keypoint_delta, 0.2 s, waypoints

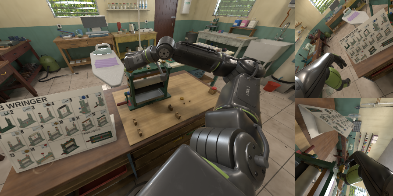R -91 236 487, -35 60 72, -90 -1 -43, 6, tips 16 33 124, 16 63 125, 7 45 62, -10 43 56, -22 41 51. L -466 188 -49, 0 100 0, 44 0 -90, 40, tips 14 -20 124, 24 -74 126, 7 -75 125, -10 -40 66, -22 -40 59. Base. Head -41 42. Camera 528, 0 67 74, 100 0 0

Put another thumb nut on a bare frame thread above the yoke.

R500500502493498497504498502t502511497i501489497m500500500r500500500l500500500 L500500500502500496498500505t500500500i500500500m500500500r500500500l500500499 B500500500
